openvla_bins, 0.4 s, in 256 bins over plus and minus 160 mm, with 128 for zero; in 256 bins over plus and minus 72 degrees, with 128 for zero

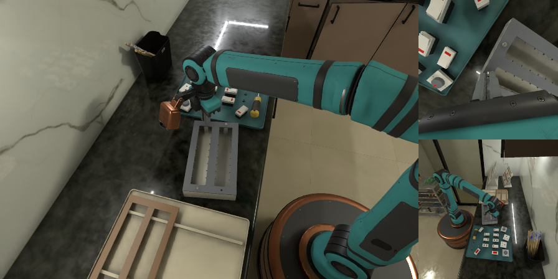R -12 -73 801, 3 57 82, 57 66 -48, 8. Base. Camera 692, -3 -57 -82

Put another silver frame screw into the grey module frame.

128 132 133 128 128 128 0 128 128 128
